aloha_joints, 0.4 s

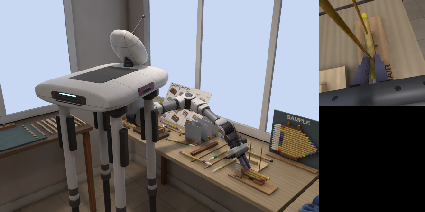R joints 23 94 98 105 105 44 -26, 324 -611 849, -21 -61 -77, -94 33 0, 13. Torso joints 573. Base. Camera -1072 -856 1665, 83 45 -33, 48 -88 -1
[0.397, 1.644, 1.713, 1.831, 1.827, 0.761, -0.449, 0.12, 0.573, 0.000, 0.000, 0.000]

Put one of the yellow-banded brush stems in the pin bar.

[0.396, 1.644, 1.713, 1.828, 1.816, 0.760, -0.432, 0.24, 0.573, 0.000, 0.000, 0.000]
